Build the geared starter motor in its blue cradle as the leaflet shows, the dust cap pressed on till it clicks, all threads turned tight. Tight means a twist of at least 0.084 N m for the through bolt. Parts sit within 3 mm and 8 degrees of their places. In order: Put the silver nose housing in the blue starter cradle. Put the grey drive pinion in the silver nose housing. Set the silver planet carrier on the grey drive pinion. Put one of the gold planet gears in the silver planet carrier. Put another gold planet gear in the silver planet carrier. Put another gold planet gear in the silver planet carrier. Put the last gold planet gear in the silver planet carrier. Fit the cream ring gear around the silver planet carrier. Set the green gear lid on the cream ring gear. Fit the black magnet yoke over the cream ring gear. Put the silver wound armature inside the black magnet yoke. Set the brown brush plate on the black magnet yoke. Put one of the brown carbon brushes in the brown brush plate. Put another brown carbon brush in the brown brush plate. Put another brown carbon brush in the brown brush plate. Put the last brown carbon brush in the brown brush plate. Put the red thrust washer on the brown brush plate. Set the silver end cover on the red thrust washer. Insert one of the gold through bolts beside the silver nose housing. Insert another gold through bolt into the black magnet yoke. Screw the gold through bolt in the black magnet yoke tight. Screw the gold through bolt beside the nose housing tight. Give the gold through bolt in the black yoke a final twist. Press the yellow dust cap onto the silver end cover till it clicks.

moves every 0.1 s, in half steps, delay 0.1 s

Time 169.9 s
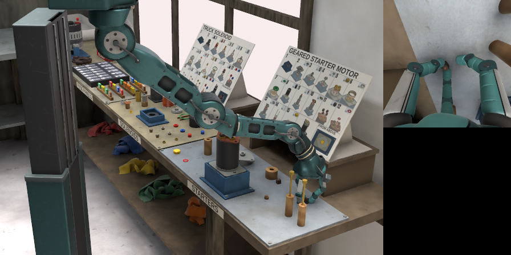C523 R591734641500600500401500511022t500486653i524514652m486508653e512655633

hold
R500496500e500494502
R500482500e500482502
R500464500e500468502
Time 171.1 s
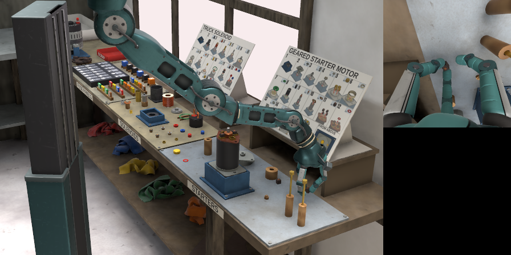C523 R591725641500600500401500511022t500486653i524514652m486508653e512645633

R498486502500506500500
R494474504500514500500
R482470512500522500500
R467470519498528500500
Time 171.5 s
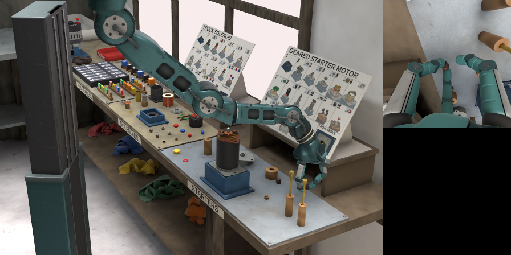C523 R590721642500600500402500518022t500486653i524514652m486508653e510647634

R461478523498534500500
R459488525500536500500
R459494525500536502500
R459498521500534502500
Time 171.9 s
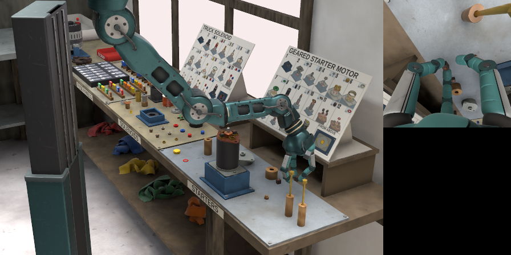C523 R582717647501600500410501543022t500486653i524514652m486508653e503653637

R460500517500534500500
R460500515500534500500
R460500511500536502500
R460500505500536502500
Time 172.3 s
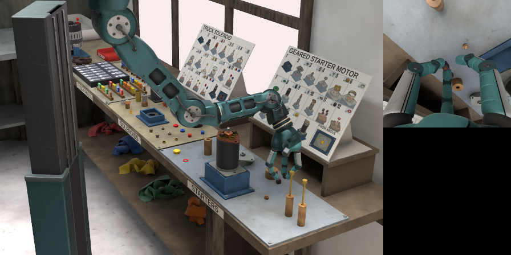C523 R573717651501600500424500565022t500486653i524514652m486508654e497656640

R460500501500534502500
R460500495500534502500
R458502491500534502500
R460500487500534500500
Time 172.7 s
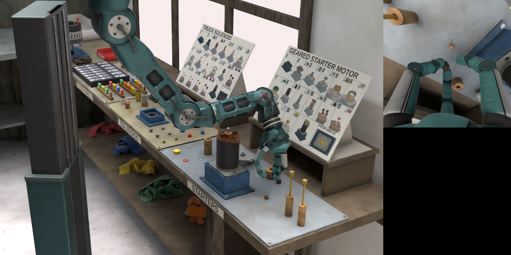C523 R564717651500600500444500583022t500486653i524514652m486508653e493659641

R460500483500536500500
R461502479500536502500
R461508477498534502500
R461516479498534502500
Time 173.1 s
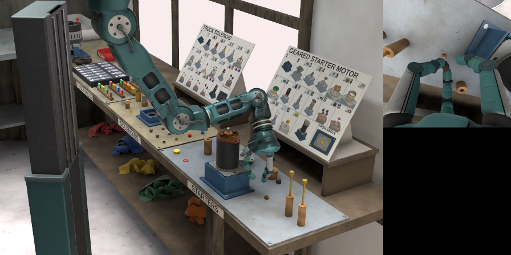C523 R555717647500600500469500595022t500486653i524514652m486508653e489662639

R464528481500534500500
R472536485500532500500
R482538490500524502500
R492530496500516502500
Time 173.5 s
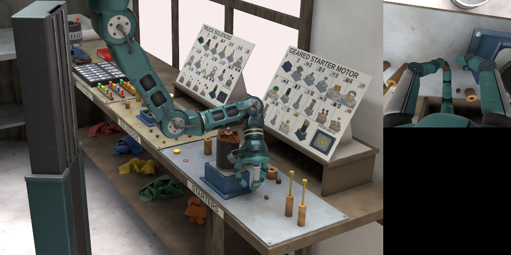C523 R548724643500600499493500600022t500486653i524514652m486508654e485664637

R498516500500508500500
R500506500
hold
hold
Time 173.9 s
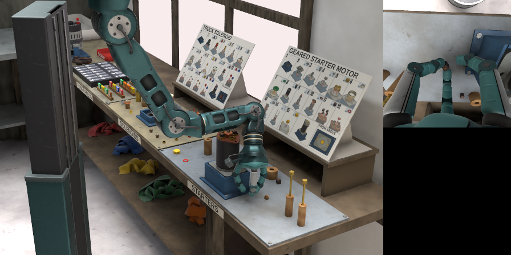C523 R547727643500600500498500600022t500486653i524514652m486508654e486664637

R500508500
R500520500
R500526500
R500524500
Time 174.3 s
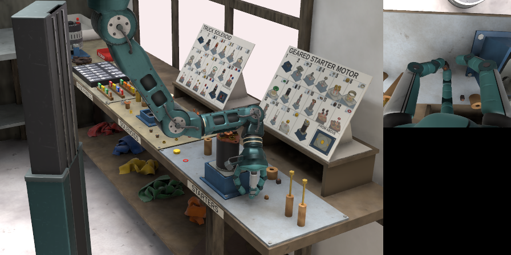C523 R547730643500600500498500600022t500486653i524514652m486508654e486664637

R500522500
R500516500
R500508500
hold
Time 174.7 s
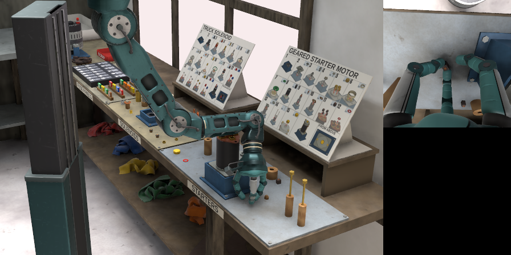C523 R547734643500600500498500600022t500486653i524514652m486508654e487663637

hold
R500500500t500494499m496502500
Rt500495499
Rt500495498m496502499
Rt500494500m497502500
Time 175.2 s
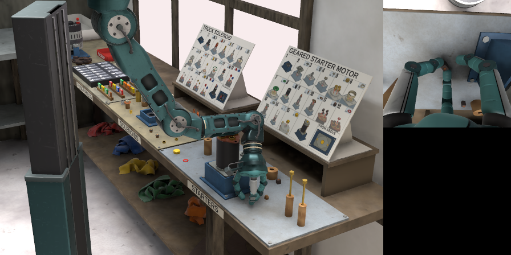C523 R547734643500600500498500600026t500482652i524514652m484509653e487663637

Rt500496501m498501500
Rt500499501
hold
hold
Rm500500499
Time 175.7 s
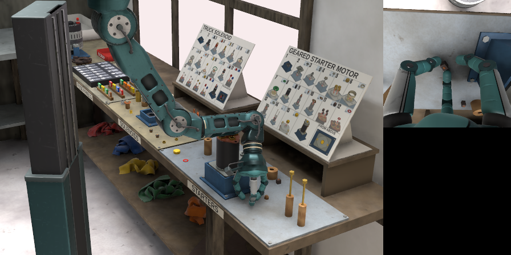C523 R547734643500600500498500600030t500478652i524514652m482511653e487663637

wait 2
R500484500
R500468500500498500500
R500468500500490500500
R500474500500480500500
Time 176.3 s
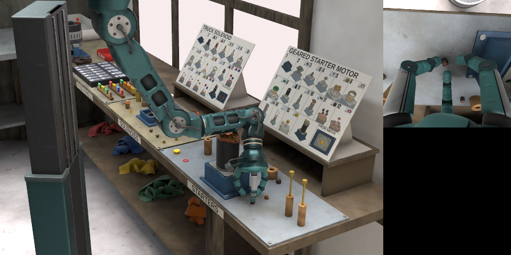C523 R548730643500600500497500600030t500478652i524514652m482511652e486664637

R500478500500472500500
R500480500500468500500
R500482500500468500500
R504484502500468500500
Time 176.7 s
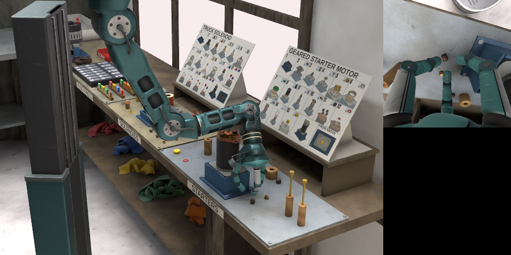C523 R547725643500600500475500597030t500478652i524514652m482511652e482666636

R506492502500468500500
R508500502500472500500
R510504502502478500500
R508506502502484500500
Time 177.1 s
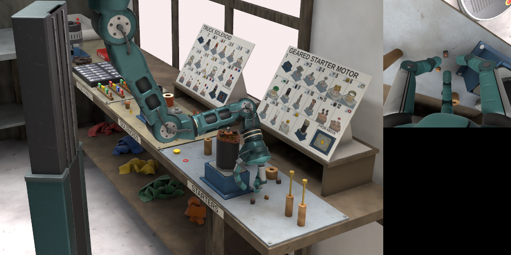C523 R549723643500600500454500589031t500478652i524514652m482511652e480667635

R502506502
hold
R500500500
hold
Ri495497500m495503500
Rm493504501
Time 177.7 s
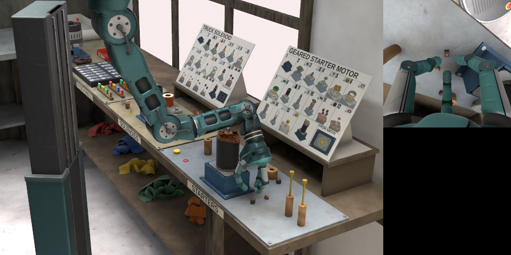C523 R550724643500600500450499587031t500478652i524514652m482511652e479667635

Rm490506503
Rm490506502
Rm490506502
Rm492505501
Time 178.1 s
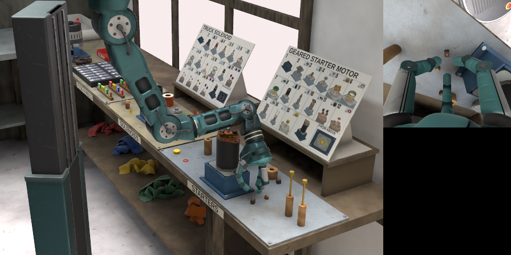C523 R550724643500600500450499587034t500478652i519511652m472516654e479667635

Rm492505500
Rm493504500
Rm493504499
Rm492504499
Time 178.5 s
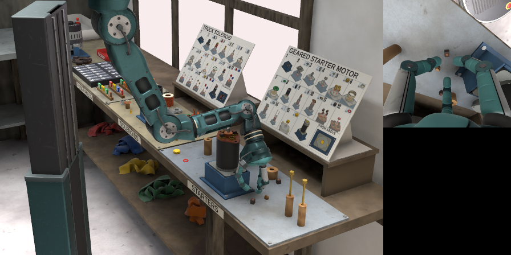C523 R550724643500600500450499587042t500478652i519511652m462522655e479667635

Rm492504499
Rm492505499
Rm492505499
Rm492504499
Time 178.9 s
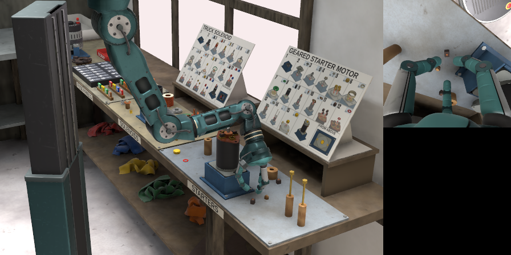C523 R550724643500600500450499587049t500478652i519511652m453527654e479667635

R500502500500498500500
R500504498
R500508498500496500500
R500514498
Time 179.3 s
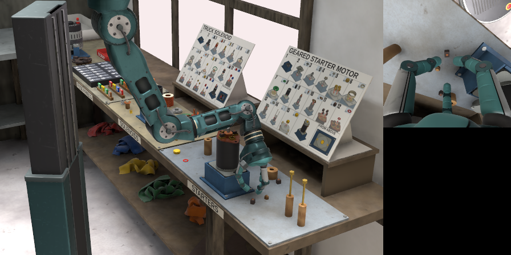C523 R550725643500600500449499586054t500478652i519511652m446531653e479667635

R500520498498496500500
R500522498
R500520500
R500518500
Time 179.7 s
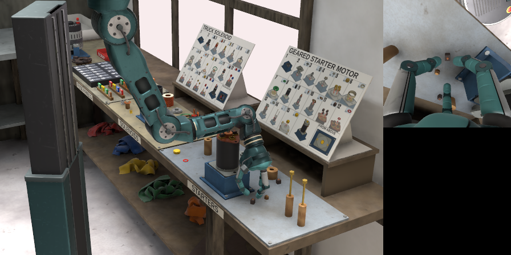C523 R550729643500600499447500585054t500478652i519511652m446531653e479667635

R500516500
R500514500
R500510500
R500508500
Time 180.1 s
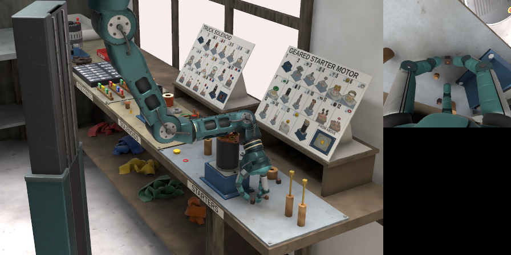C523 R550732643500600500447500585054t500478652i519511652m446531653e479667635

R500508500
R500508500
hold
hold
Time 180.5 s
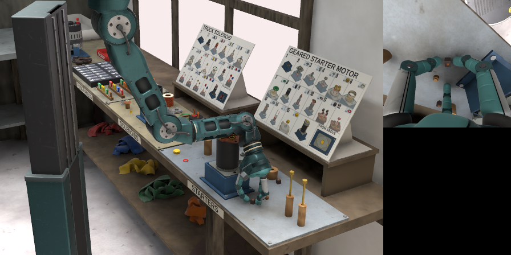C523 R550734643500600500447500585054t500478652i519511652m446531653e480667635

hold
Rt500505501i496498500
hold
Rt500506501i496498501
Rt500506499i496498500
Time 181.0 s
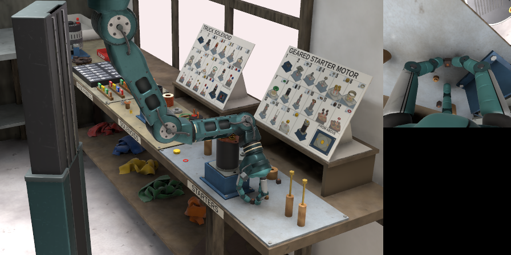C523 R550734643500600500447500585049t500483653i516509652m446531653e480667635

Ri496498500
Ri496497499
Rt500503499i496497500
Rt500505498
